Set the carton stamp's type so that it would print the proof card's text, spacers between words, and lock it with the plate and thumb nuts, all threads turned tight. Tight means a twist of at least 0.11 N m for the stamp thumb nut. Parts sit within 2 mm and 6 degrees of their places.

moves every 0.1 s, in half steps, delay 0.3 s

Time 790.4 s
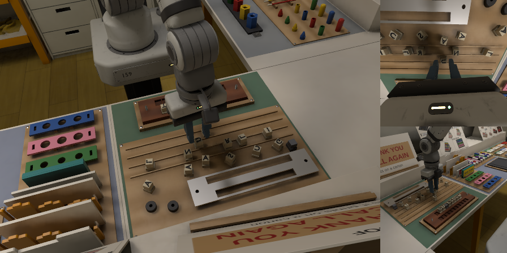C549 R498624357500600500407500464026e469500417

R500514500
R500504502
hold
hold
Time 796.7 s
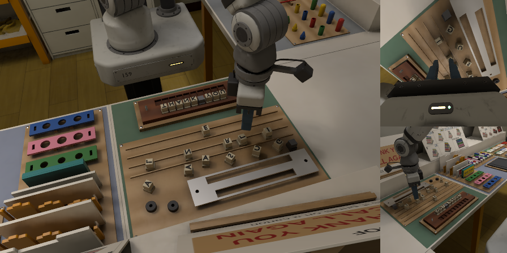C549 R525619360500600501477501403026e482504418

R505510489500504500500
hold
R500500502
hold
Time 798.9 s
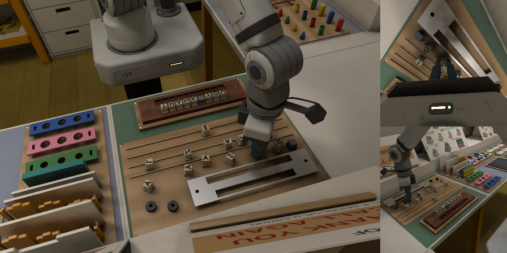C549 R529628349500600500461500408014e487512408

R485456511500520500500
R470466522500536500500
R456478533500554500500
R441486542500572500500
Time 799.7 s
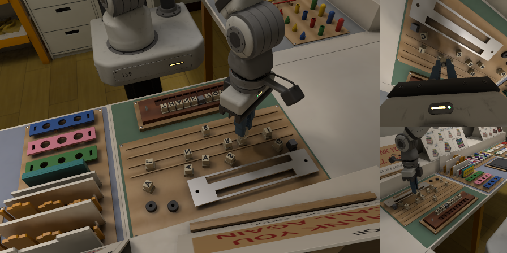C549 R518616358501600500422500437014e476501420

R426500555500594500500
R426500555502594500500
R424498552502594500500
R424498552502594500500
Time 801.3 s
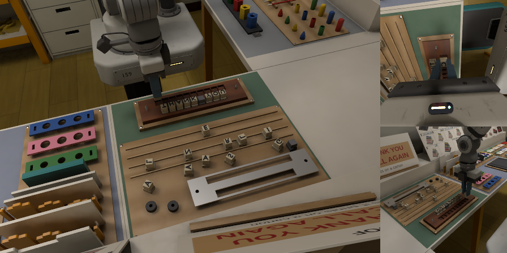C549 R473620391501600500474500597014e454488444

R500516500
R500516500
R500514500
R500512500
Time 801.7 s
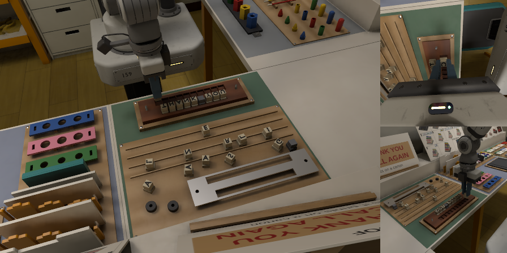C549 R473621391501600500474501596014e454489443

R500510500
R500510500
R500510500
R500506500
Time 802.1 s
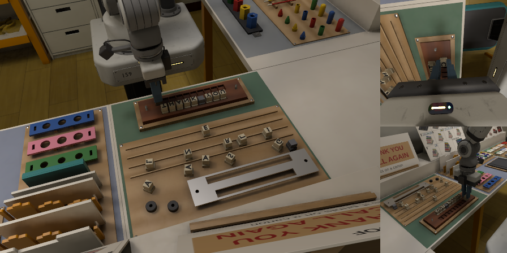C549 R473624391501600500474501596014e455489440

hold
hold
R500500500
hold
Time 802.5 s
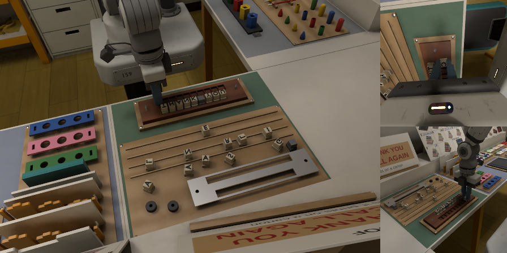C549 R473626391501600500474500596014e456490439

hold
hold
R500500500500500500512
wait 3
R500494500
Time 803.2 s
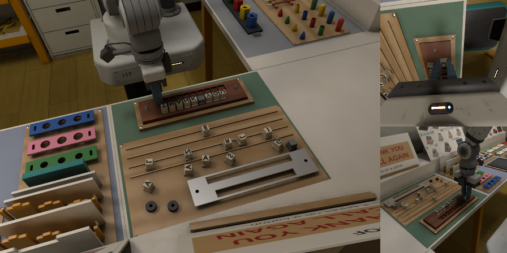C549 R473626391501600500474500596022e456490439

R500480500
R501470494500496500500
R506472481500486500500
R516480458500472500500
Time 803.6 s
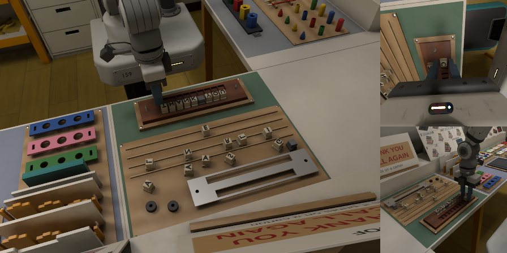C549 R473625391501600500474500596026e456490439

R527488434500452500500
R534492413500434500500
R540498396500422500500
R545500385500416500500
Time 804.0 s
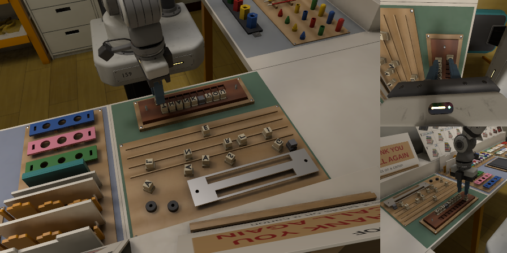C549 R475620384501600500459501591026e455489441

R547502384500414500500
R544506389498416500500
R537510402498426500500
R530514421498440500500
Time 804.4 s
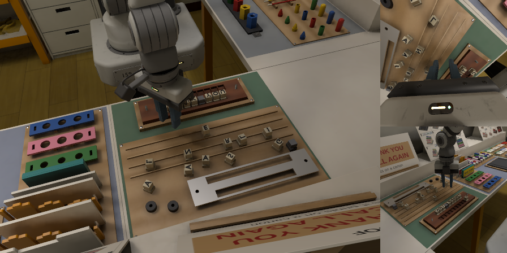C549 R484619362501600501416500554026e460494426

R523518444498456500500
R514518464498472500500
R506512485
R501504496500498500500
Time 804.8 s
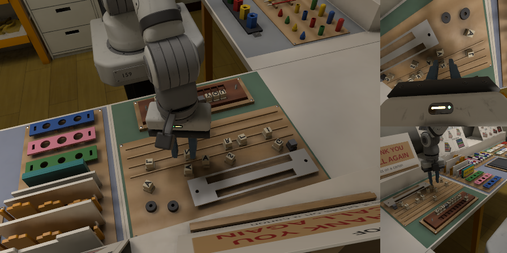C549 R491621342501600500400501506026e466503411

hold
hold
R500516502
R500528502
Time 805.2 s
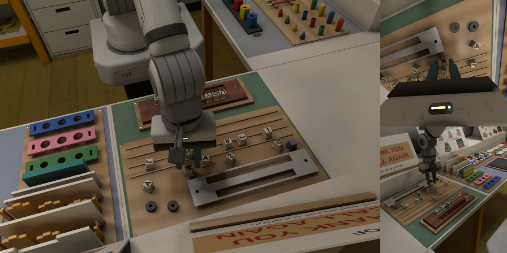C549 R492623339501600500400501498026e468506406

R500526500
R500514500
hold
R500502500
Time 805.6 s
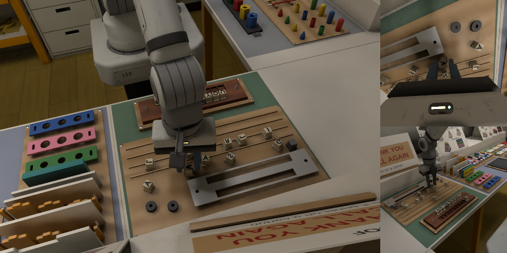C549 R492627339501600500400501498026e469508405

hold
hold
R500498500500500500474
hold
hold
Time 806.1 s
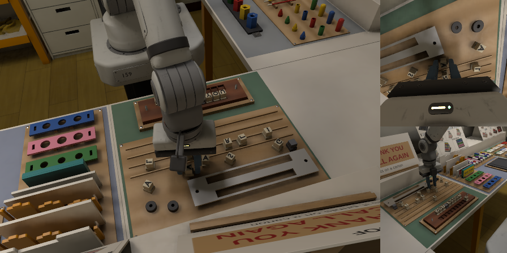C549 R492628339501600500400501498026e469508404

hold
hold
hold
R500496502
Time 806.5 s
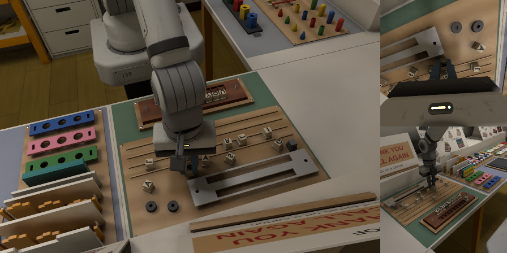C549 R492628339501600500400501498014e469508404

R500478500
R500456502500498500500
R497452514500488500500
R491460529500474500500
R485472548500452500500
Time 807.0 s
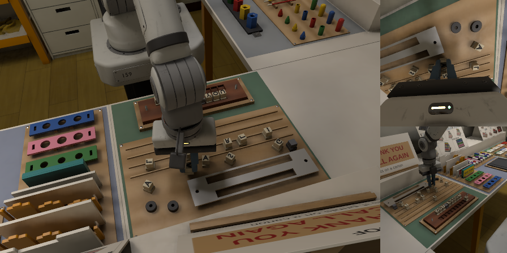C549 R492625339501600500400501498014e469508405

R481482565500434500500
R477490583500420500500
R473494592500410500500
R470498596500404500500
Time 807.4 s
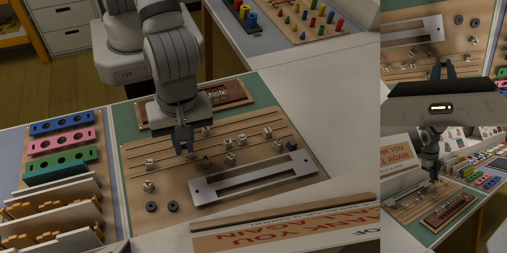C549 R490618347501600500404501471014e466502413

R470498596502404500500
R472500596502404500500
R472500594500406500500
R474504584500416500500
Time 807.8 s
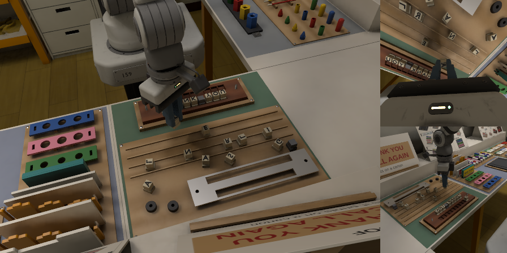C549 R484617366501600499443500418014e461494426

R479506573500428502500
R486510554500448502500
R490512535500466500500
R494514515502482500500
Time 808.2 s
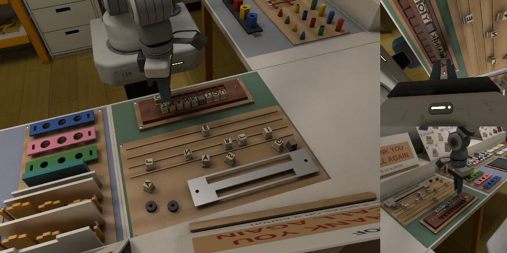C549 R479618386501600500504500400014e456490440

R497512503
R500508500
hold
R500502500
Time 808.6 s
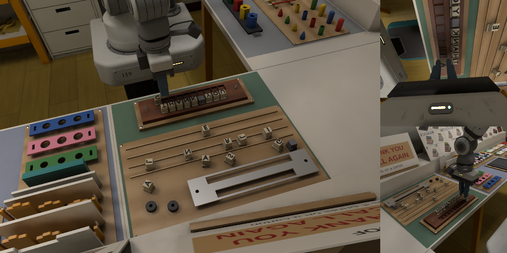C549 R477621392500600500526500403014e455489444

hold
hold
hold
R500506500
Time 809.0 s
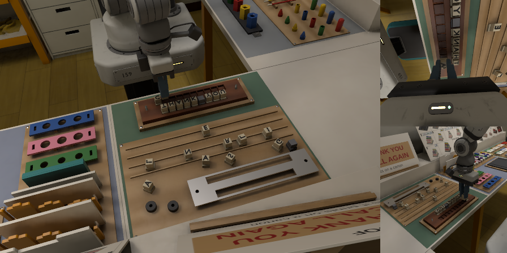C549 R477621392500600500526500403014e455489443

R502514500
R502516500
R500514500
R500512500
R500510500
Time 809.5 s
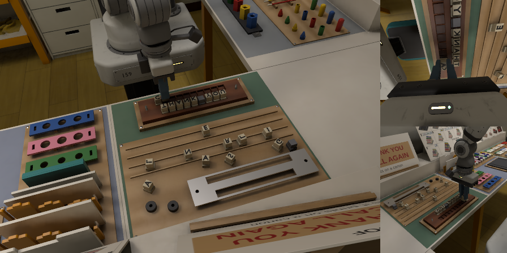C549 R477624392500600500526500403014e456489441

R500508500
R500508500
R500506500
hold
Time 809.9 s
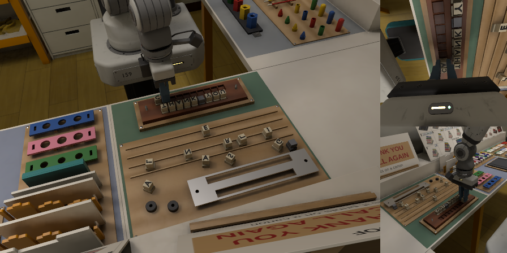C549 R477626392500600500526500403014e457490439

hold
R500500500
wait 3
R500500500500500500510
R500500500500500500508
hold
hold
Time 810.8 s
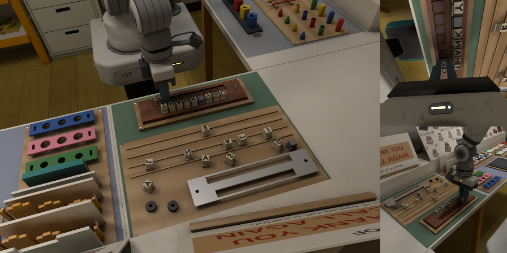C549 R477626392500600500526500403014e458490438

R500494500
R500478500
R505466497500504498500
R517468488500516498500
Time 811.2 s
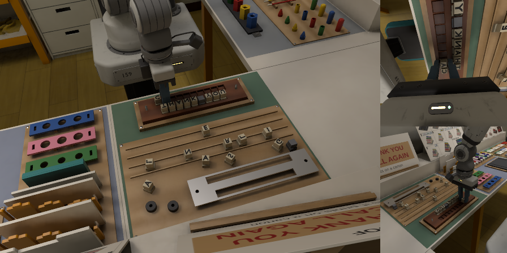C549 R477626392500600500526500403022e458490438

R535478473500534500500
R559486456500552502500
R578492444500570500500
R591498433500584500500
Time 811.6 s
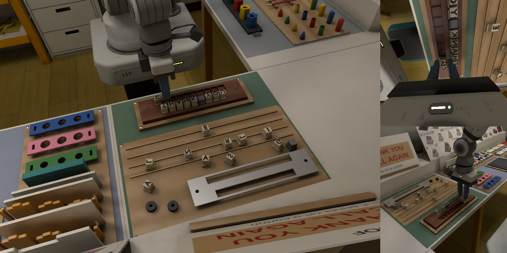C549 R480620390501600500518500402022e457489442

R599500426500592498500
R604502423500596498500
R599506428500592500500
R589510436500582500500
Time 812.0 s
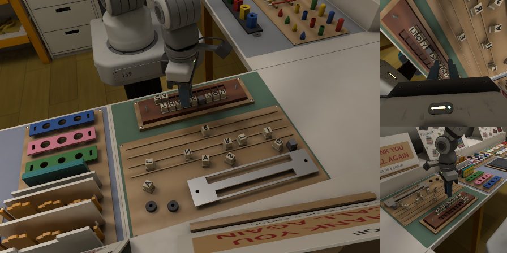C549 R494619379500600500472500404022e464492434

R571514449498568498500
R550518462498548498500
R530518476498530500500
R514512491500514500500
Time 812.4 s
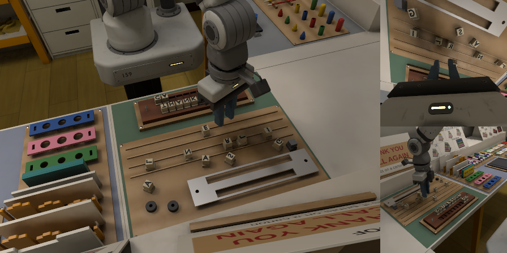C549 R515620364500600501419500441022e476500421

R502504498
hold
hold
R500500500
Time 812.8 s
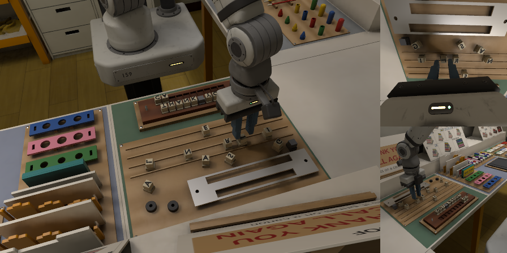C549 R522623358500600500407500463022e481505416

hold
R500506500
R500520500
R500528502
R500522502
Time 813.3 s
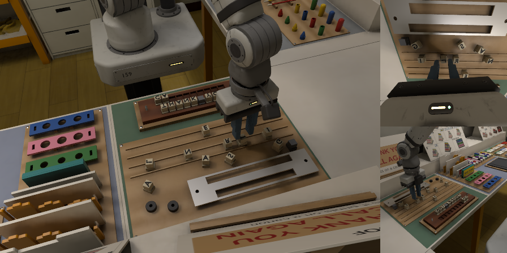C549 R522623358500600500407500463022e481505415

R500510500
hold
R500500500
hold
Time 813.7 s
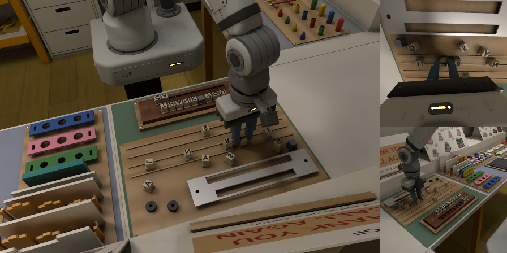C549 R522628358500600500407500463022e483507414

hold
R500500500500500500478
hold
hold
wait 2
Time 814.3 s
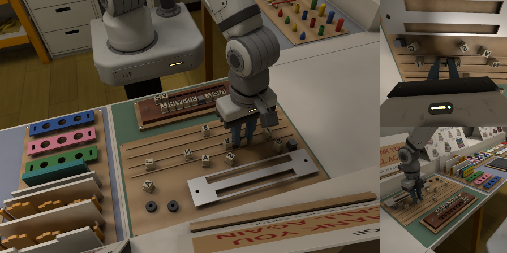C549 R522628358500600500407500463020e483507413

hold
R500490500
R500470500
R495454503500504500500
R487454511500514500500
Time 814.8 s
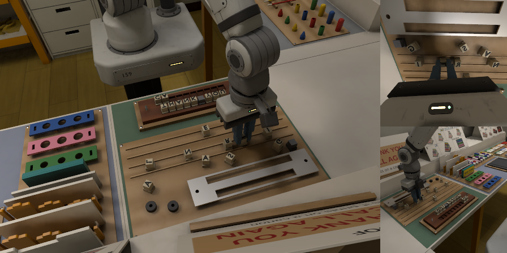C549 R522628358500600500407500463014e483507414

R474462523500530500500
R459474536500550500500
R444484547500566500500
R434492557500578500500
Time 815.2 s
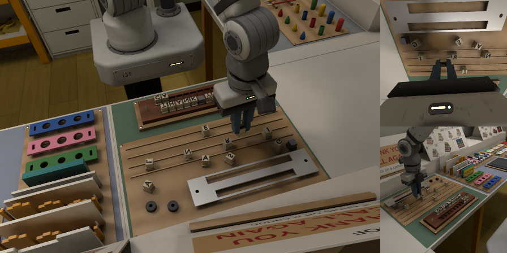C549 R520620360501600500405501470014e480503417

R428496562500586500500
R426498563500588500500
R424500563500588500500
R426500563502588500500
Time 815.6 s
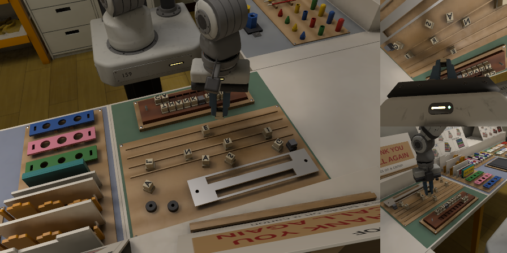C549 R506617372501600499404501529014e469495429

R428502562502586500500
R437504553502576500500
R449508544500562500500
R464512531500544502500
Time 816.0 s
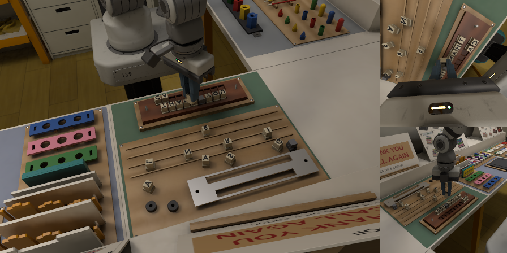C549 R492617384501600500435501576014e462491437

R477512519500526502500
R490512508502512500500
R498510502
R500506500500500500500
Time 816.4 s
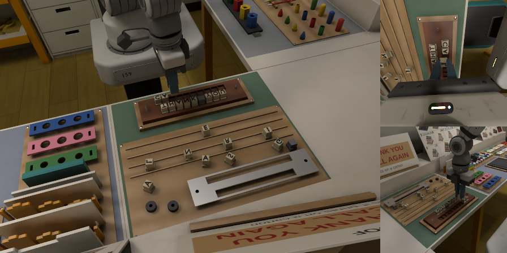C549 R482619393501600499471501596014e456489445

R500504500
hold
hold
hold
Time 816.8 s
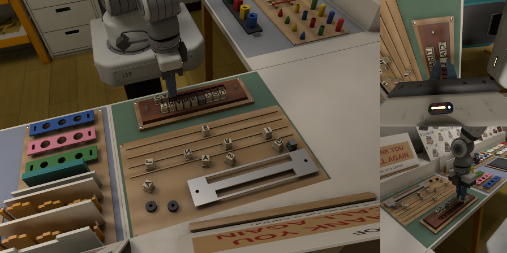C549 R482621393501600500474500597014e457489444

R500506500
R500514498
R500516498
R500514500
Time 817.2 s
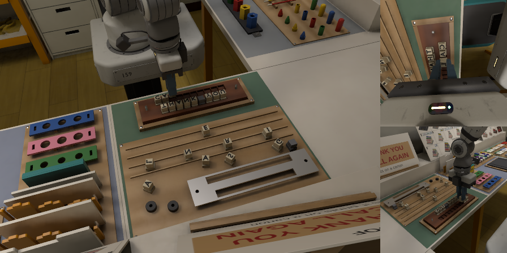C549 R482622393501600500474500597014e457489443

R500512502
R500510500
R500510500
R500510500
